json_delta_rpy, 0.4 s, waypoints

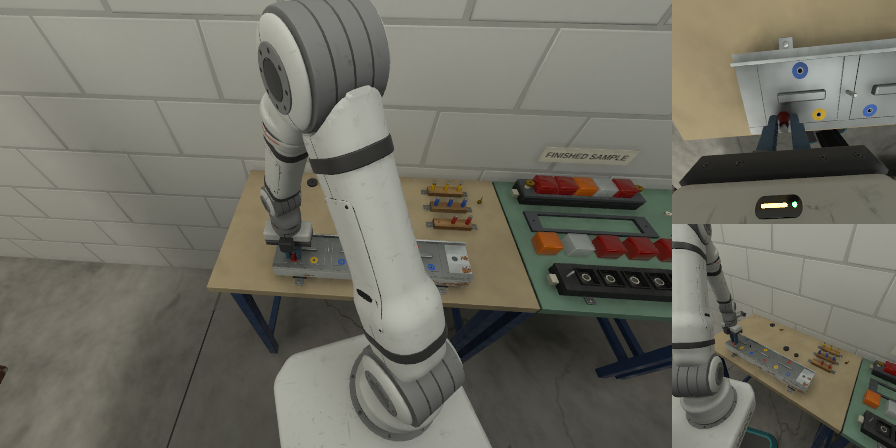R 431 129 85, 0 0 -100, -33 -94 0, 18. Base. Head -15 52. Camera -3 130 747, 60 -17 -78, -27 -96 0

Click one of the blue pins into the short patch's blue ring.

{"arm": {"position": {"x": 0.2, "y": 0.0, "z": 10.4}, "rotation": {"roll": 0.0, "pitch": 0.1, "yaw": 0.0}, "grip": 0.20}, "base": {"forward": 0.1, "left": 0.0, "turn_left": 0.0}, "head": {"pan": 0.1, "tilt": 0.0}}
